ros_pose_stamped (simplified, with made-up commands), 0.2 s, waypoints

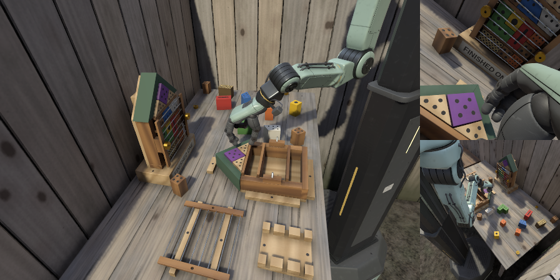R 93 471 112, 0 0 -100, 63 78 0, 36, tips 19 28 148, 31 84 149, 8 84 150, -13 48 80. Base. Camera -517 806 637, 76 -26 -59, -39 -92 -10
pose: {position: {x: 0.0932, y: 0.4715, z: 0.1120}, orientation: {x: 0.334, y: 0.943, z: 0.000, w: 0.001}}
gripper: {position: 0.0365}
thumb: {thumb_x: 0.0193, thumb_y: 0.0284, thumb_z: 0.1482}
index: {index_x: 0.0310, index_y: 0.0839, index_z: 0.1494}
middle: {middle_x: 0.0080, middle_y: 0.0841, middle_z: 0.1497}
ring: {ring_x: -0.0132, ring_y: 0.0482, ring_z: 0.0798}
base: {forward: 0.0000, left: 0.0000, turn_left: 0.000}

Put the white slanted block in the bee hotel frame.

pose: {position: {x: 0.0932, y: 0.4716, z: 0.1279}, orientation: {x: 0.334, y: 0.943, z: 0.000, w: 0.001}}
gripper: {position: 0.0363}
thumb: {thumb_x: 0.0190, thumb_y: 0.0282, thumb_z: 0.1482}
index: {index_x: 0.0310, index_y: 0.0839, index_z: 0.1493}
middle: {middle_x: 0.0080, middle_y: 0.0836, middle_z: 0.1496}
ring: {ring_x: -0.0132, ring_y: 0.0482, ring_z: 0.0799}
